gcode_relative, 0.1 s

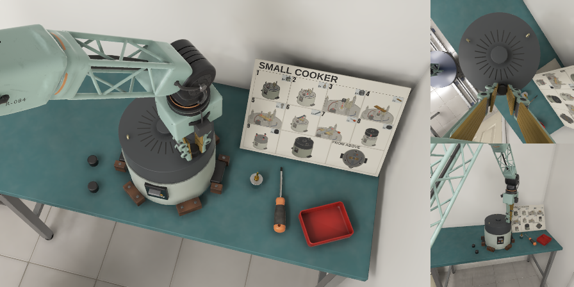R 677 -501 1014, 0 0 -100, 73 -68 0, 28. Base. Camera 168 -679 2141, 43 10 -90, 24 -97 0

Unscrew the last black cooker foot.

G91 G1 X0.0 Y0.0 Z0.0 A0.0 B0.0 C8.5 S0.9
